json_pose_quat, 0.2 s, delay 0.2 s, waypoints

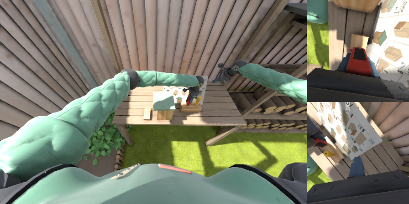R 804 -517 1063, 36 25 -90, 86 -45 22, 0. L 721 -335 926, 0 0 -100, 100 -6 0, 43. Base. Head 0 52. Camera 141 -10 1643, 61 1 -79, 0 -100 -1
{"right": {"position": [0.804, -0.517, 1.063], "rotation": [0.006, -0.822, -0.523, -0.224], "gripper": 0.000}, "left": {"position": [0.721, -0.335, 0.926], "rotation": [0.001, 0.726, 0.687, -0.001], "gripper": 0.043}, "base": [0.000, 0.000, 0.000], "head": [0.000, 0.906]}

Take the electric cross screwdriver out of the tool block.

{"right": {"position": [0.803, -0.518, 1.063], "rotation": [0.007, -0.824, -0.521, -0.224]}, "left": {"position": [0.721, -0.334, 0.978], "rotation": [0.001, 0.726, 0.687, -0.002], "gripper": 0.033}, "base": [0.000, 0.000, -0.001]}
